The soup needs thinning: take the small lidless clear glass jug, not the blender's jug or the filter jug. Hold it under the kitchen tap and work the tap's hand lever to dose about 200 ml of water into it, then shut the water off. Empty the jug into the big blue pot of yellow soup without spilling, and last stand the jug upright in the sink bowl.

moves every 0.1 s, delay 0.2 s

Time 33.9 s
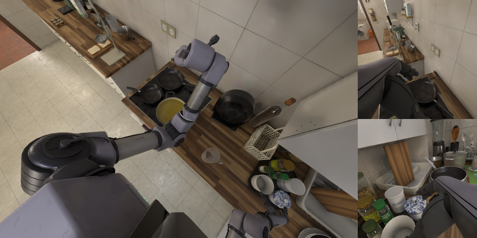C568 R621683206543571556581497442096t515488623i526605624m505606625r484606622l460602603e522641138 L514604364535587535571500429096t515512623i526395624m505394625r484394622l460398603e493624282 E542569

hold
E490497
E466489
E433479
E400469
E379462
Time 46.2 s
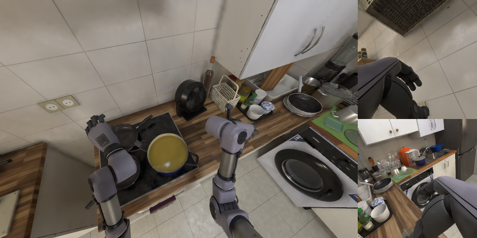C554 R576619332535564568589500454096t515488623i526605624m505606625r484606622l460602603e543642248 L421605323456547577545585474041t515481625i523425626m505425625r487424622l466424609e448653213 E495554

R500521500e500521500 L501521500e499521500
R500520500e500521500 L500520500e499521500
R500521500e500521500 L500520500e499521500
R500521500e500521500 L500520500e499521500
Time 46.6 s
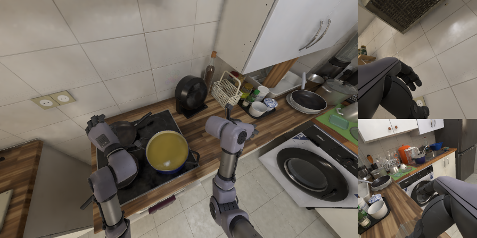C554 R576619332535564568589500454096t515488623i526605624m505606625r484606622l460602603e543642248 L422605323456547577545585474041t515481625i523425626m505425625r487424622l466424609e448653213 E495554

R500521500e500521500 L500521500e500521500
R500520500e500520501 L500520500e499521500
R500520500e499520501 L500520500e499521500
R500517500e499519502 L500518500e499520502
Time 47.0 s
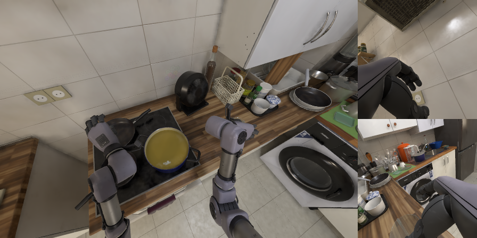C554 R576619332535564568589500454096t515488623i526605624m505606625r484606622l460602603e543642248 L421605323456547577545585474041t515481625i523425626m505425625r487424622l466424609e448652213 E495554

R500514500e499518504 L500514500e499519504
R500510500e499513503 L500510500e499514503
hold
hold
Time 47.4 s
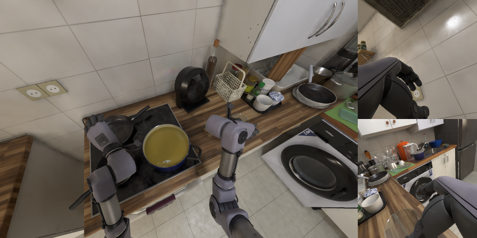C554 R576618332535564568589500454096t515488623i526605624m505606625r484606622l460602603e543642249 L421603323456547577545585474041t515481625i523425626m505425625r487424622l466424609e447653214 E495554

R500501500
hold
hold
R501508502
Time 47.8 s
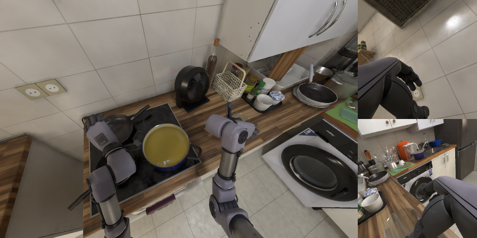C554 R576617332535564568589500454096t515488623i526605624m505606625r484606622l460602603e543643249 L421603323456547577545585474041t515481625i523425626m505425625r487424622l466424609e447653214 E495554

R502516505
R504524508499500499500
R506528510
R507529512
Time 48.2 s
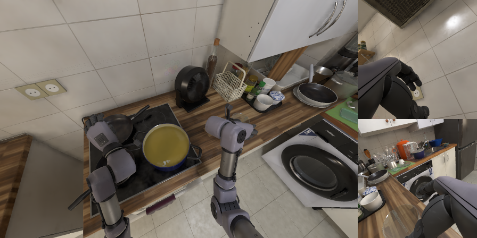C554 R577622334535564568589500454096t515488623i526605624m505606625r484606622l460602603e544643248 L421603323456547576545585474041t515481625i523425626m505425625r487424622l466424609e447653214 E495554

R507526513
R507522514
R507518514
R506514511
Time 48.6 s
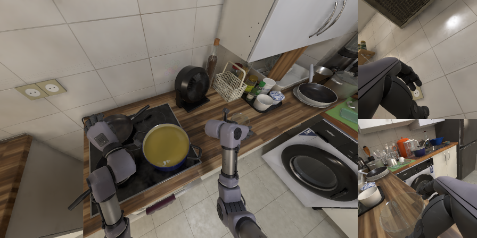C554 R580634339536564568589499454096t515488623i526605624m505606625r484606622l460602603e550645247 L421603323456547577545585474041t515481625i523425626m505425625r487424622l466424609e447653214 E495554

R504510508
R502506504
hold
hold
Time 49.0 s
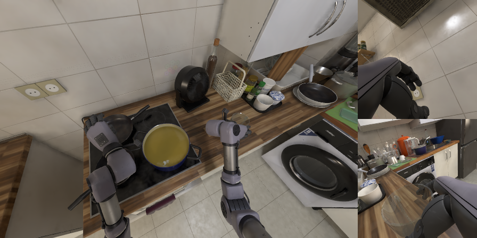C554 R582639343536564568589499454096t515487623i526606624m505606625r484606622l460602603e555645248 L421603323456547576545585474041t515481625i523425626m505425625r487424622l466424609e447653214 E495554

hold
Rm500496500r500497500l501498501
Rm500495500r500495500l501497502
Rm500495500
Rm500495500r500495500
Rm500495500r500495500l500498501
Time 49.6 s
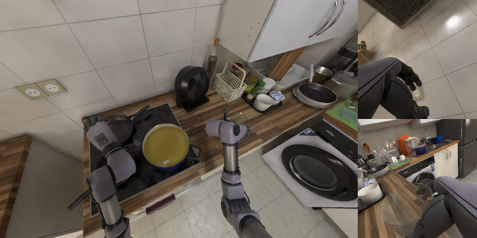C554 R582639343535564568589499454096t515487623i526607624m505602625r484602622l461600604e555645248 L421603323456547576545585474041t515481625i523425626m505425625r487424622l466424609e447653214 E495554

Rm500495500r500495500l501498501
Rm500495500r500495500l501497501
Rm500495500r500495500
Rm500495500r500495500
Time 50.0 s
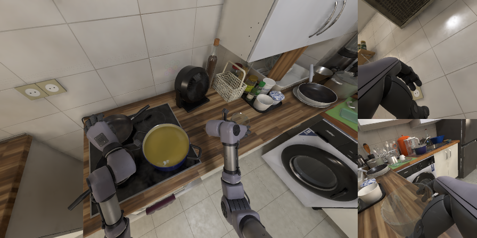C554 R582639343535564568589499454096t515487623i526607624m505597625r485597622l461598605e555645248 L421603323456547576545585474041t515481625i523425626m505425625r487424622l466424609e447653214 E495554

Rt500508502i500495501m500499500r500501500l500499501
Rt500522504i499488503m500495500l500498501
Rt501536504i499483504m500491500
R500495501t501535503i499484504m500487500
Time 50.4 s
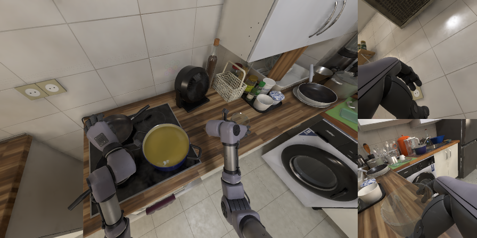C554 R582639343535564568589499454096t515488623i526605625m505594625r485592622l462596606e555645248 L421603323456547576545585474041t515481625i523425626m505425625r487424622l466424609e447653214 E495554

R500486501t501535501i499480503m500481498
R499475501500499500500t502533501i498476503r500496500l501497501
R495468501501497500500t505533501i498477503r500495500
R489469502501493500500i499481502m500480498
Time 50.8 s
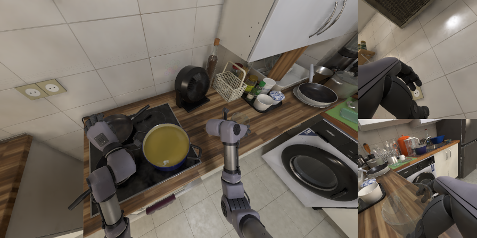C554 R582637343535565568589499454086t512498625i526603625m505595626r485595622l462594607e555644249 L421603323456547576545585474041t515481625i523425626m505425625r487424622l466424609e447653214 E495554

R481474503500487500500t506533501r500495500l500499501
R475478505500483500500
R473480506500482500500
R473481506500481500500
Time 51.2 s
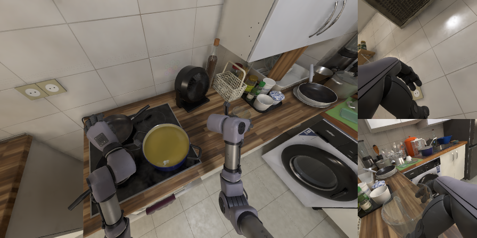C554 R577625344527565571593500464083t514498625i525598626m505595626r485591622l463591608e552642252 L421603323456547576545585474041t515481625i523425626m505425625r487424622l466424609e447653214 E495554

R473481506501481500500
R473481506501481500500i499484503r500496500
R473481506500481500500
R476483506500483500500
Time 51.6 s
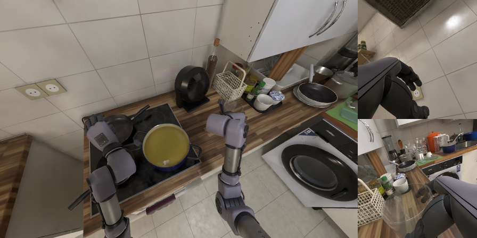C554 R564618347507565576600500491083t515498625i525597626m505595626r485591622l463590609e549642252 L421603323456547576545585474041t515481625i523425626m505425625r487424622l466424609e447653214 E495554

R480486505500486500500i499481503
R487490503500490501500
hold
hold
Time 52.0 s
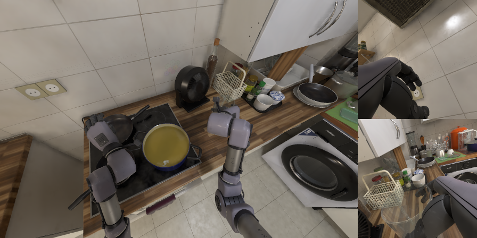C554 R552610349487565575598500517084t515498625i525600626m505594626r485590622l463590609e550640255 L421603323456547576545585474041t515481625i523425626m505425625r487424622l466424609e447653214 E495554

hold
hold
R500499500 B500498499
Rt503533501i499481503r500497500 B498492496
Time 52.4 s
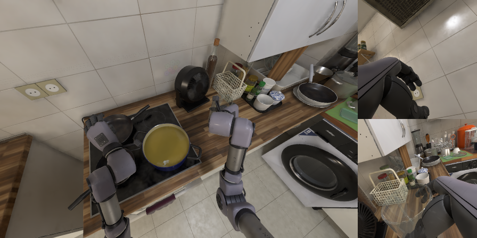C554 R552610349485565575598500520084t515498625i525600626m505594626r485590622l463590609e550640255 L421603323456547576545585474041t515481625i523425626m505425625r487424622l466424609e447653214 E495554

Ri499481502r500497500 B495485491
Ri499481502r499497500 L503501500 B491477486
Ri500482502r499497501 B488468481
Ri500484502r499497501 B486461476
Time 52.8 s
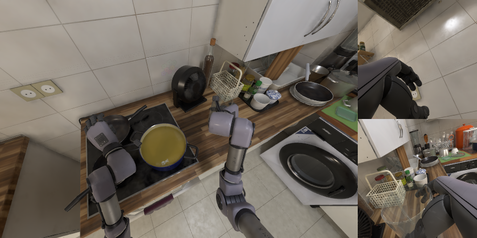C554 R552610349485565575598500519084t515498625i525598626m505594626r485590622l463590609e549640255 L421603323456547577545585474041t515481625i523425626m505425625r487424622l466424609e446653214 E495554

Ri500485502r499496500 B483455472
Rt503532501i500484502r499497500 B481450469
Ri500484503r499497500 B479445466
Ri500485502r499496500 B477441464
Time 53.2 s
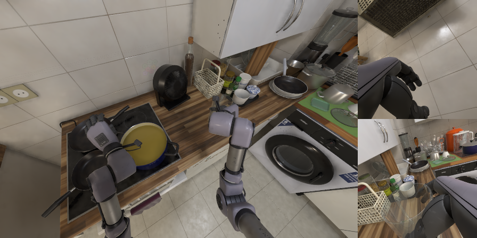C554 R552610349485565575598500519083t515498625i525598626m505594626r485590622l463590609e547640256 L422603323456547576545585474041t515481625i523425626m505425625r487424622l466424609e445653214 E495554

Ri500484502r499496500 B475437462
Ri500483502r499497500 B475435460
Ri500484502r499496500 B474434459
Ri500485502r499496500 B474433459
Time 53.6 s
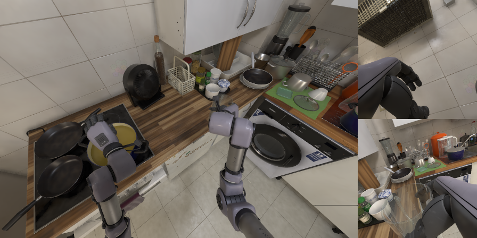C554 R552610349485565575598500520083t515498625i525597626m505594626r485590622l463590609e546640256 L422603323456547576545585474041t515481625i523425626m505425625r487424622l466424609e444653214 E495554

Ri500485502r499496500 B474434459
Ri500485502r499496500 B475437460
Rt502532501i500485502r499496500 B475437461
Ri501485502r499496500 B477440463
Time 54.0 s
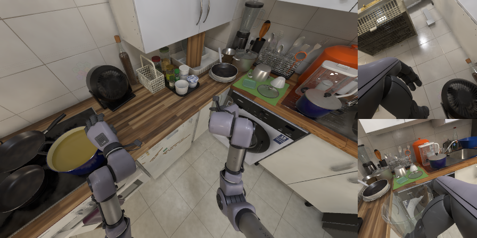C554 R552610349485565575598500520083t515498625i525597626m505594626r485590622l463590609e546640256 L422603323456547576545585474041t515481625i523425626m505425625r487424622l466424609e444653214 E495554

Ri501485502r499496500 B480446467
Ri501485502r499496500 B482451470
Ri501485502m499480498r499496500 B484457474
Ri501485502m499480498r499496500 B486463477
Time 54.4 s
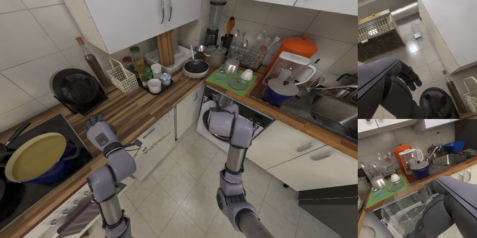C554 R552610349485565575598500520083t514498625i525597626m505594626r485590622l463590609e550640255 L422603323456547576545585474041t515481625i523425626m505425625r487424622l466424609e448653214 E495554

Rt503531501i501485502m499480498r499496501 B488470481
Ri501485502m499480498r499496501 B491477486
Ri501486502m499480498r499496500 B495485491
Ri501486502m499480498r499497500 B498493496
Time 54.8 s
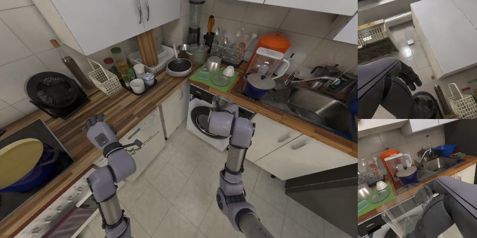C554 R552610349485565575598500520083t514498625i525597626m505594626r485590622l463590609e549640255 L422603323456547576545585474041t515481625i523425626m505425625r487424622l466424609e446653214 E495554

Ri501486502m499480498r499497500 B502496498
Ri501486502m499480498r499497500 B506493497
Ri501486502m499480498r499497500 B512486493
R502498501501500499500i501486502m499480498r499497500 B517479490
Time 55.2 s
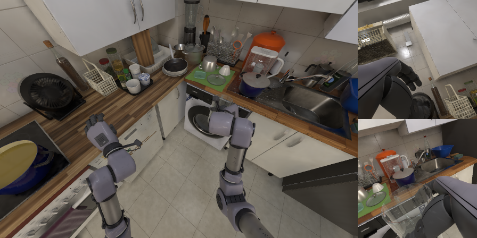C554 R551610349485565575598501520083t515498625i525597626m505594626r485590622l463590609e550640255 L421603323456547576545585474041t515481625i523425626m505425625r487424622l466424609e448653214 E495554

Ri501486502m499480498r499497500 B522472487
Ri501486502m499480498r498497500 B527466484
R502498501i501486502m499480498r498497500 B531461482
Ri501486502m499480498r498496500 B534456480
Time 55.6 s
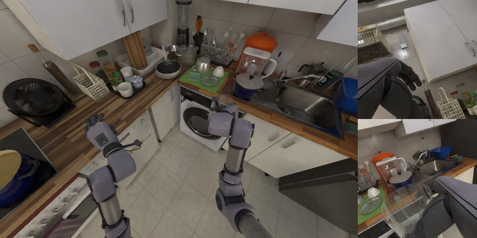C554 R551610349485564575598500520083t515498625i525597626m505594626r485590622l463590609e548641253 L421603323456547576545585474041t515481625i523425626m505425625r487424622l466424609e446653212 E495554

Ri501486502m499480498r498496501 B537453478
Ri502486502m499480498r498496501 B540449476
Ri502486502m499480498r498497500 B542446475
Ri502486502m499480498r498498500 B543445474
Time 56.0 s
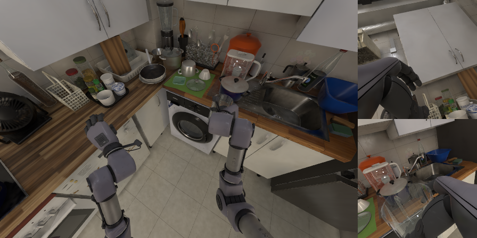C554 R552610349485564575598500520083t515498625i525597626m505594626r485590622l463590609e547641252 L422603323456547576545585474041t515481625i523425626m505425625r487424622l466424609e445653211 E495554

Ri502486502m499480498r498498500 B544443473
Rt503530501i502486502m499480498r498497500 B545443473
Ri502486502m499480498r498497500 B544444474
Ri502486502m499480498r498497500 B543446475
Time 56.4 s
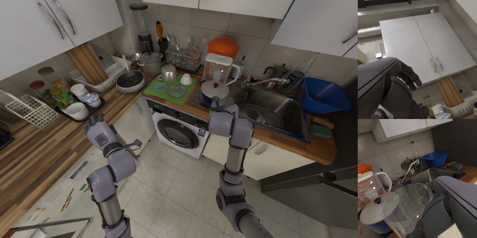C554 R552610349485564575598500520083t515498625i525597626m505594626r485590622l463590609e547641252 L422603323456547576545585474041t515481625i523425626m505425625r487424622l466424609e445653211 E495554

Ri502486502m499480498r498497500 B541447475
Ri502487502m499481498r498497500 B538451477
Ri502487502m499481498r498497500 B536454478
Ri502487502m499481498r498497501 B532460481
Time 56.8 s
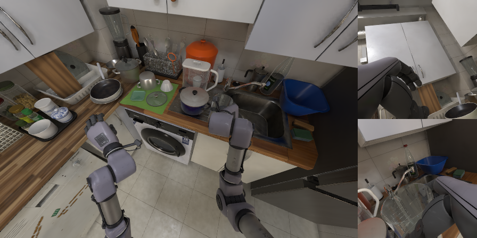C554 R552610350485564575598500520083t515498625i525597626m505594626r485590622l463590609e547641252 L422603323456547576545585474041t515481625i523425626m505425625r487424622l466424609e445653211 E495554

Ri502487502m499480498r498497501 B529464483
Rt502530501i502487502m499480498r498497500 B525469486
Ri502487502m499480498r498498500 B520475488
Ri502487502m499481498r498498500 B515482491
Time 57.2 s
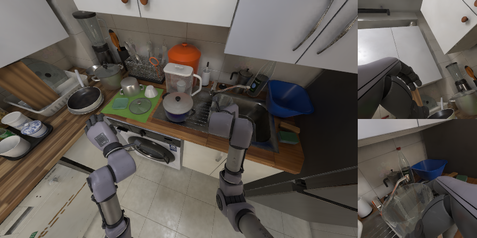C554 R552610349485564575598500520083t515498625i525597626m505594626r485590623l463590609e548641253 L421603323456547576545585474041t515481625i523425626m505425625r487424622l466424609e446653212 E495554

Ri502487502m499480498r498497500 B510487494
Ri503487502m499480498r498497500 B505494497
Ri503487502m499480498r498497500
Ri503487502m499480498r498497500
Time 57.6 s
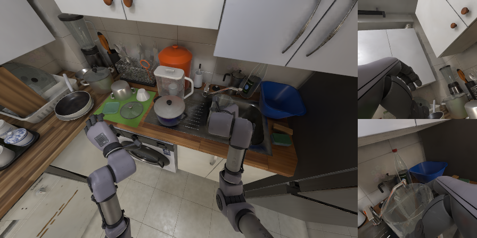C554 R552610350485564575598500520083t515498625i525597626m505594626r485590622l463590609e550641254 L422603323456547576545585474041t515481625i523425626m505425625r487424622l466424609e447653214 E495554

Ri503487502m499480498r498497500
Ri503487502m499480498r498497500
Ri503487502m499480498r498497501
Ri503487502m499480498r498497501
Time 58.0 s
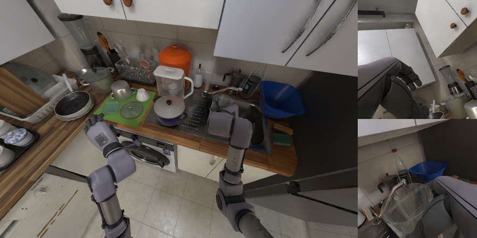C554 R552610349485564575598500520083t515498625i525597626m505594626r485590622l463590609e550641254 L422603323456547576545585474041t515481625i523425626m505425625r487424622l466424609e448653214 E495554

Ri503487502m499480498r497497500
Ri503487502m499480498r497498500
Ri503487502m499480498r497498500
Ri503487502m499480498r497497500
Ri503487502m499480498r497497500 B503495493
Ri503487502m499480498r497497500 B508485478
Ri503487502m499480498r497497500 B515473460
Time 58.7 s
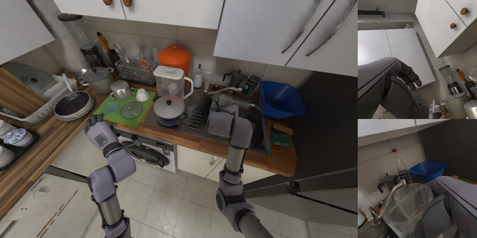C554 R552610349485564575598500520083t515498625i525597626m505594626r485590622l463590609e550641254 L422603323456547576545585474041t515481625i523425626m505425625r487424622l466424609e448653214 E495554

Ri503487502m499481498r497497500 B520463446
Ri503487502m499480498r497497501 B523457437
Ri503487502m499480498r497497501 B524455435
Ri504487502m499480498r497497500 B523456436
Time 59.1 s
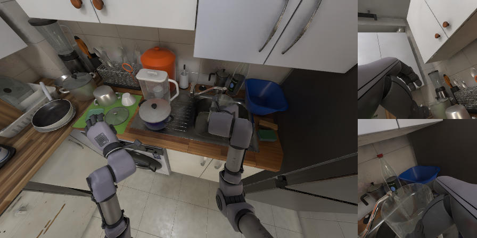C554 R552610349485564575598500519083t515498625i525597626m505594626r485590622l463590609e550641254 L421603323456547577545585474041t515481625i523425626m505425625r487424622l466424609e448653214 E495554

Ri504488502m499480498r497498500 B520462445
Ri504488502m499480498r497498500 B515472459
Ri504487502m499480498r497497500 B509484476
Ri504487502m499480498r497497500
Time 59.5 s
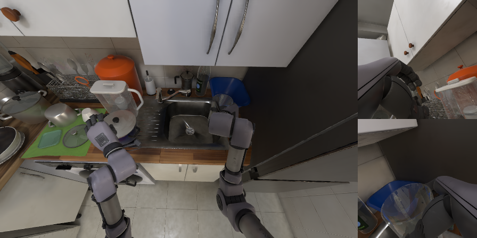C554 R552610350485564575598499520083t515498625i525597626m505594626r485590622l463590609e552641254 L422603323456547576545585474041t515481625i523425626m505425625r487424622l466424609e449653215 E495554

Ri504487502m499480498r497497500
Ri504487502m499480498r497497500
Ri504487502m499480498r497497501
Ri504487502m499480498r497497501
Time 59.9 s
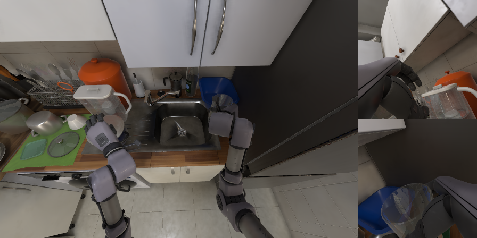C554 R552610349485564575598500520083t514498625i525597626m505594626r485590622l463590609e550641254 L421603323456547576545585474041t515481625i523425626m505425625r487424622l466424609e448653214 E495554

Ri504488502m499480498r497497500
Ri504488502m499480498r496498500
Ri504488502m499480498r496498500
Ri504488502m499480498r497497500
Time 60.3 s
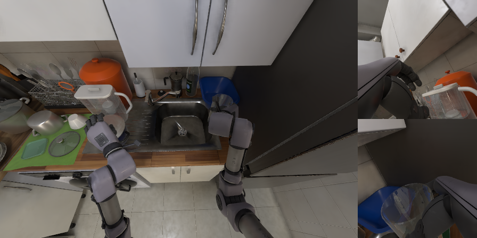C554 R552610349485564575598500520083t514498625i525597626m505594626r485590623l463590609e550641254 L422603323456547576545585474041t515481625i523425626m505425625r487424622l466424609e448653214 E495554

Ri504488502m499480498r497498500
R496503501500498500500i504488502m499480498r497498500 L502501503500501500500
R488512503500495500500i504488502m499480498r497497500 L506503507499502500500
R478522505500491500500i504488502m499480499r497497500 L511506514498504501500
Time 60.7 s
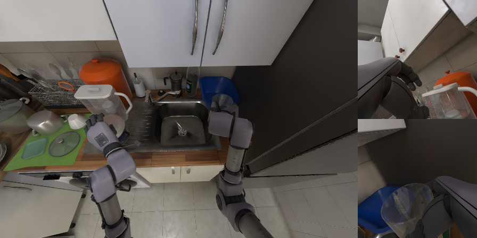C554 R552610349485564575598500520083t514498625i525597626m505594626r485590622l463590609e550641254 L422603323456547576545585474041t515481625i523425626m505425625r487424622l466424609e448653214 E495554

R470530506500488500500i504488502m499480499r497497500 L517509521497506501500
R465535507500486500500i505488502m498480498r497497501 L521511526497508501500
R464537508501485501500i505488502m498480498r497497501 L522511528496509501500
R464537509501484501500i505488502m498480498r497497500 L522512528496508501500
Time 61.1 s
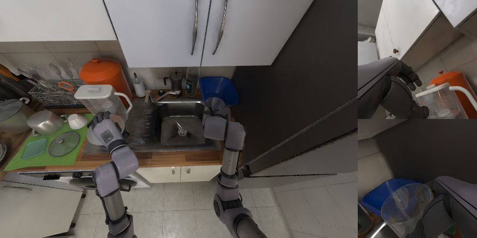C554 R543619351477565572595499531083t514498625i525597626m505594626r485590622l463590609e546644249 L426606329459549577542585469041t515481625i523425626m505425625r487424622l466424609e451653217 E495554

R464537509500484500500t503530501i505488502m498480498r496498500 L522512529497508501500
R465535510500485500500i505488502m498480498r496499500 L521514529498509501500
R467530513500488501500i505488502m498480498r497497500 L517517528499508502500
R469525519500490501500i505488502m498480498r496498500 L516520528500507503500
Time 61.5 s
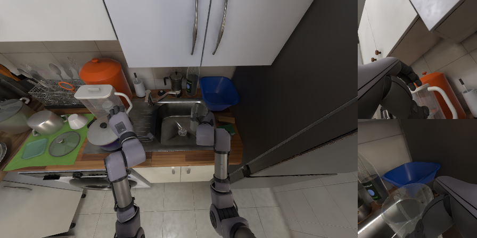C554 R526635355461565565585499552083t515498625i525597626m505594626r485590623l463590609e542647241 L436611341468552579537584459041t515481625i523425626m505425625r487424622l466424609e455651223 E495554

R473515526501494501500i505488502m498480498r496498500 L514522527501506503500
R476508531i505488502m498480498r497497500 L513525527503505503500
R478504534i505488502m498480498r497497500 L511525527503505504500
R479503535500500500500i505488502m498480498r497497500 L511526527503505504500
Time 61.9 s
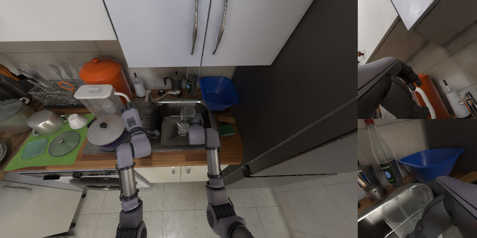C554 R513647362452564559577500563083t515498625i525597626m505594626r485590622l463590609e539645244 L444620353474552581529585456041t515481625i523425626m505425625r487424622l466424609e456649227 E495554

R480502535i505488502m498480498r497497500 L510525527503505504500
R482501533i505488502m498480498r497497500 L510523524503505503500
R484500527i505488502m498480498r497497500 L508517518502504502500
R489499519i505488502m498480498r497497501 L506511511501502501500
